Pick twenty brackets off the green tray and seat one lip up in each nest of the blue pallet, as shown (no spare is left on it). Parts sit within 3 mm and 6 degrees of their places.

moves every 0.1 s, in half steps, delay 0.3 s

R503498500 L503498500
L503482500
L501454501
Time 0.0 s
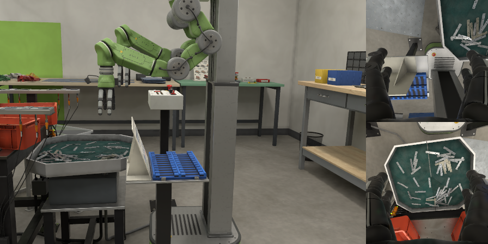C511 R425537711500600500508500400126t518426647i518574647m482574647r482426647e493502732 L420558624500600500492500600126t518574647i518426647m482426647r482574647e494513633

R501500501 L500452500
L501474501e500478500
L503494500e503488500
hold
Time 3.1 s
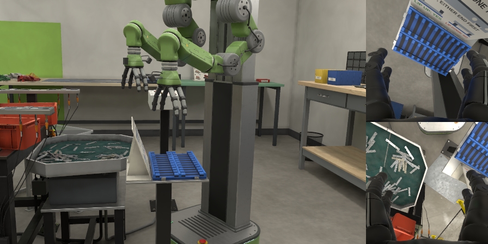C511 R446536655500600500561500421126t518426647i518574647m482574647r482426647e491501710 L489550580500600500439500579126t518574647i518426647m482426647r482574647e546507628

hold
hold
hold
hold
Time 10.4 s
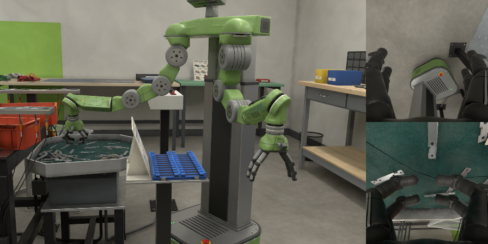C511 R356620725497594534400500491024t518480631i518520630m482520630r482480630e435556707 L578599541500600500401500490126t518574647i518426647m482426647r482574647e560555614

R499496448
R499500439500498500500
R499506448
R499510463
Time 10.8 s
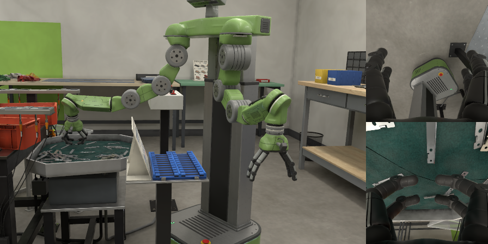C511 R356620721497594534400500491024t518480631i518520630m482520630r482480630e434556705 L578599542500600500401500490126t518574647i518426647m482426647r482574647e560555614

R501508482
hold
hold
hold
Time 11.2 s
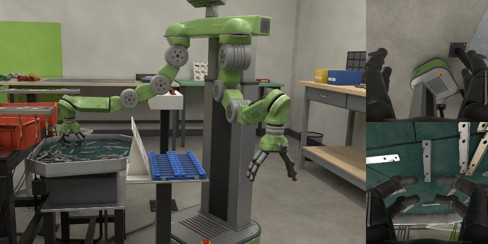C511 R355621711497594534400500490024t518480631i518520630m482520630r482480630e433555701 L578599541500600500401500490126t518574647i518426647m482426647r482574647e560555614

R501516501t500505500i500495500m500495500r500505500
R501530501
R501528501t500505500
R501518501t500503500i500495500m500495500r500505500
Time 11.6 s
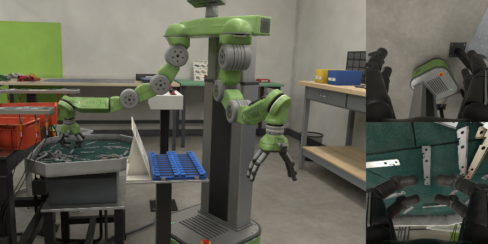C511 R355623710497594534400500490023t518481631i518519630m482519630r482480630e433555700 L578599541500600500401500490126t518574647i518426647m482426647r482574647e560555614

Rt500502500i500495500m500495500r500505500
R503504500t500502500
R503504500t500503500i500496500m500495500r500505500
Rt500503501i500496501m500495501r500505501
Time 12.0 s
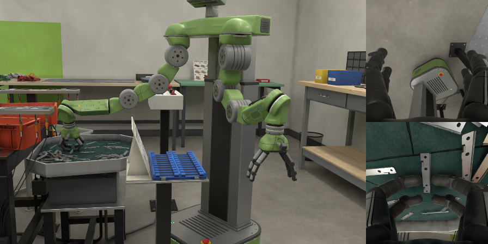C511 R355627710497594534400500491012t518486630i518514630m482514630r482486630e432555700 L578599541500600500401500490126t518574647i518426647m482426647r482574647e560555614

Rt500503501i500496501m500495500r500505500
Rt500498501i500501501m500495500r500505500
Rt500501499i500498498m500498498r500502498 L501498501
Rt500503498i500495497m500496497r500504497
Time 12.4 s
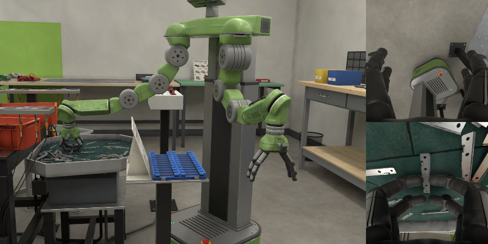C511 R355627710496594534400500490006t518488631i518510631m482508631r482492631e432555700 L578599541500600500401500490126t518574647i518426647m482426647r482574647e560555614

R504498501
R504488501i500493497m500495497r500505497
R501472501t500505498i500492497m500494497r500506497
R500462500i500493498m500495498r500505498
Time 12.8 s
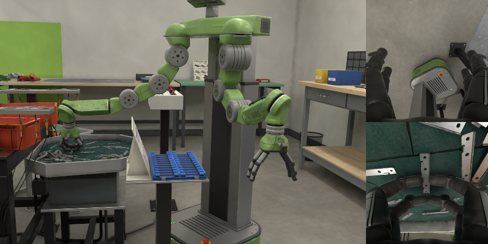C511 R355627710497594534400500490007t518488630i518510630m482506630r482493630e432555700 L578599541500600500401500490126t518574647i518426647m482426647r482574647e560555614

R503472500t500504498i500496499m500497499r500503499
R503488500i500496498
hold
hold
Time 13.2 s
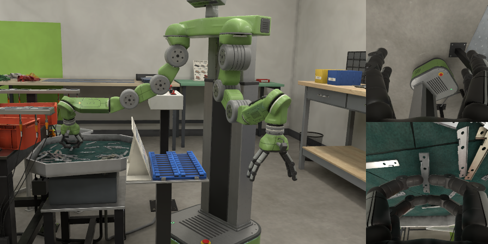C511 R355622710497594534400500490006t518488631i518510631m482506630r482494630e433555700 L578599541500600500401500490126t518574647i518426647m482426647r482574647e560555614

R515482490500498500500
R532466475500494500500
R559464451500486500500i500495497
R582470432500478500500i500494497m500496498r500504498
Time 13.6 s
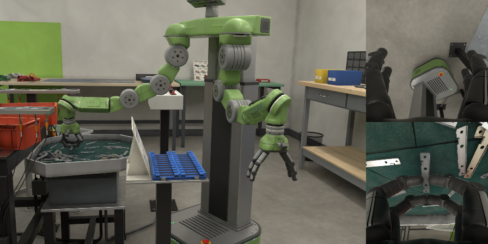C511 R355621710497594534400500490006t518488631i518510631m482506630r482494630e433555700 L578599541500600500401500490126t518574647i518426647m482426647r482574647e560555614

R599478420501470499500t500505497i500493496m500495497r500505497
R603484416501468499500m500494497r500506497
R604494414501464499500i500492495m500494496r500506496
R604498414500462497500t500506496i500491494m500493496r500507496
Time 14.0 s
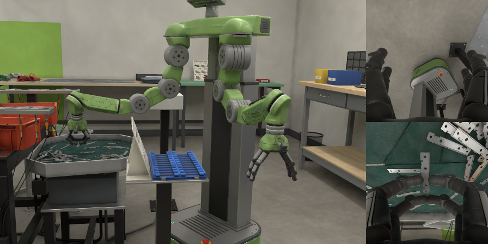C511 R371613696491594533403499475006t518488631i518510631m482506630r482494630e451562697 L578599541500600500401500490126t518574647i518426647m482426647r482574647e560555614

R604500414500460497500
R606500413500458497500
R604502414500456497500i500491495
R604500414500456497500
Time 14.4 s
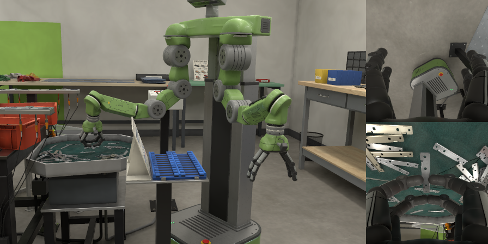C511 R390612680483594530412499453006t518488631i518510631m482506630r482494630e465567696 L578599541500600500401500490126t518574647i518426647m482426647r482574647e560555614

R604490417499456499500
R606478424499454499500
R612468441500456497500
R620462453500456497500
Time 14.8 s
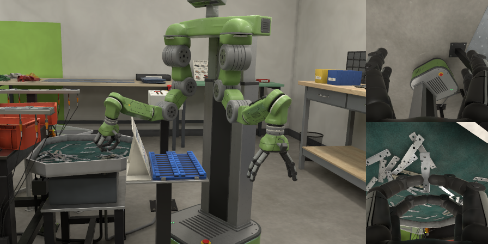C511 R411612661475594524431500428006t518488631i518510631m482506630r482494630e480569698 L578599541500600500401500490126t518574647i518426647m482426647r482574647e560555614

R622462460499456499500
R624466460499458499500
R626468461500458497500
R626472459500460497500
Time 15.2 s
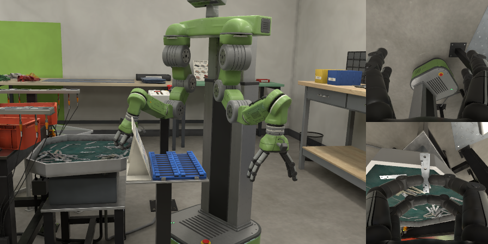C511 R435605649468594515457500410006t518488631i518510631m482506630r482494630e488568704 L578599541500600500401500490126t518574647i518426647m482426647r482574647e560555614

R621478452500462497500
R614484439500462497500
R589490416500466497500
R565496391500470497500
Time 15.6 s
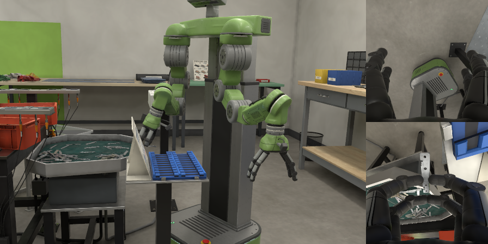C511 R460599639465594505485500401006t518488631i518510631m482506630r482494630e492565709 L578599541500600500401500490126t518574647i518426647m482426647r482574647e560555614

R542498375500476497500
R529498369499480499500
R522498368
R522496368
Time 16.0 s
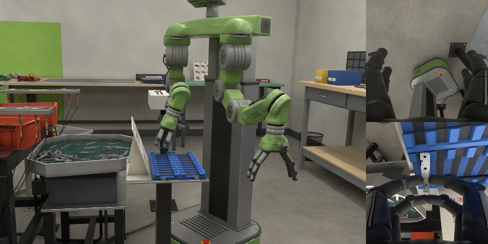C511 R477597620465594498508501400006t518488631i518510631m482506630r482494630e493564697 L578599541500600500401500490126t518574647i518426647m482426647r482574647e560555614

R522496368
R521496369
R515496372
R508496382
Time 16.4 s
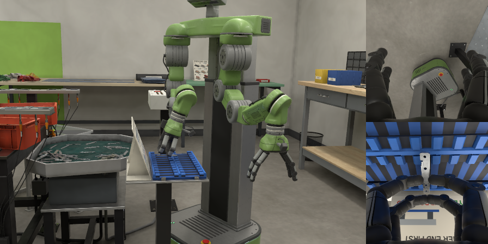C511 R482598592465594497514502401006t518488631i518510631m482506630r482494630e496560671 L578599541500600500401500490126t518574647i518426647m482426647r482574647e560555614

R499502409
R492508438
R490512464
R492510482
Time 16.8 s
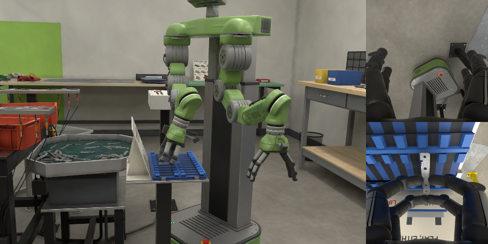C511 R484598565465594497514502401006t518488631i518510631m482506630r482494630e498546643 L578600541500600500401500490126t518574647i518426647m482426647r482574647e560555614

R495508493
R499502499i500492496m500494497r500506497
Rt500504497i500495497m500497498r500503498
Rt500503498i500496498m500498499r500502499
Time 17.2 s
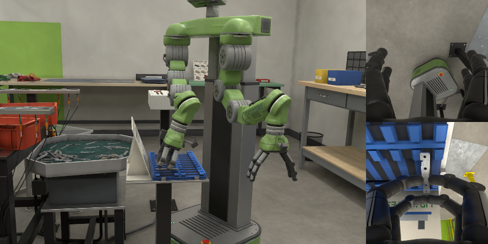C511 R483600559466594496515501401006t518488631i518510631m482506630r482494630e498542639 L578599541500600500401500490126t518574647i518426647m482426647r482574647e560555614

hold
hold
hold
hold
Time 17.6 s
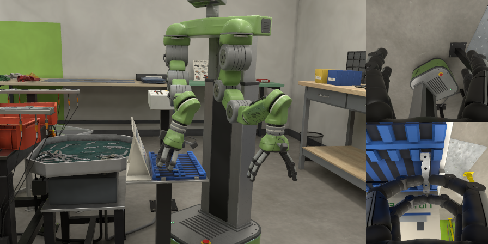C511 R483601559466594495515500401006t518488631i518510631m482506630r482494630e498543639 L578599541500600500401500490126t518574647i518426647m482426647r482574647e560555614

R497498503
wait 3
R501504501500498500500
R500510500
R500512500
R499512501
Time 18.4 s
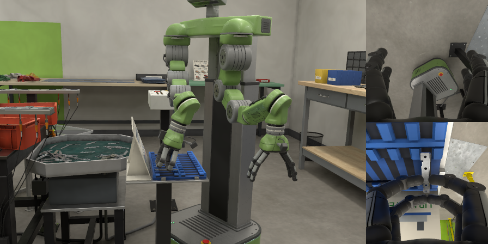C511 R482601559466594495515500401006t518488631i518510631m482506630r482494630e497543639 L578599541500600500401500490126t518574647i518426647m482426647r482574647e560555614

hold
R500500503
hold
hold
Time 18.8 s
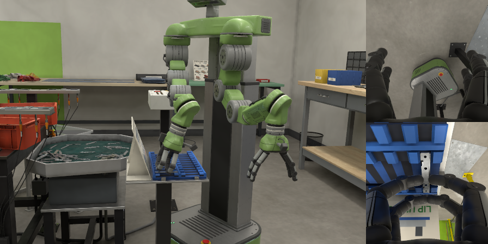C511 R482604559466594495516500401006t518488631i518510631m482506630r482494630e497543639 L578599541500600500401500490126t518574647i518426647m482426647r482574647e560555614

Rt500501499i500497498m500499499r500501499
R500496503t500501500i500499500m500499500r500501500
Rt500499500i500501500m500501500r500499500
R500496503t500498500i500502500m500502500r500498500
R500494503t500497500i500503500m500503500r500497500
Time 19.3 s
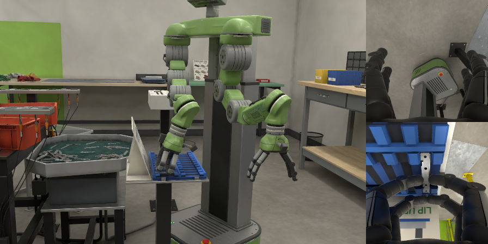C511 R482604559466594495516500401006t518488631i518510631m482506630r482493630e497543639 L578599541500600500401500490126t518574647i518426647m482426647r482574647e560555614

R502490504t500494500i500507500m500509500r500491500
R505478518t500493500i500509500m500512500r500489500
R508466538r500490500
R507470575t500498499
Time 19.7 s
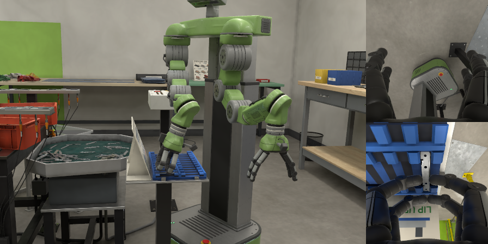C511 R482603559466594495516500401009t518486631i518512631m482508630r482492630e497543639 L578599541500600500401500490126t518574647i518426647m482426647r482574647e560555614

R503484609
R494496630
R484498635
R481500635
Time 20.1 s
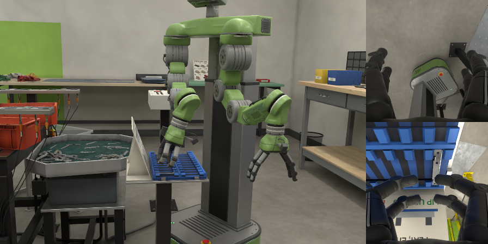C511 R483598569466594494516499401024t518480630i518520631m482520630r482481630e497553652 L578600541500600500401500490126t518574647i518426647m482426647r482574647e560555614

R481502635
R481502635
R478502635
R470500633
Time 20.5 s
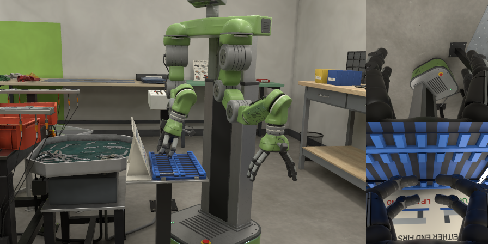C511 R481597597467594493517498401024t518480630i518520631m482520630r482480630e495564677 L578599541500600500401500490126t518574647i518426647m482426647r482574647e560555614

R455502628e487502619
R429506609e494500601
R405510584
R384510545
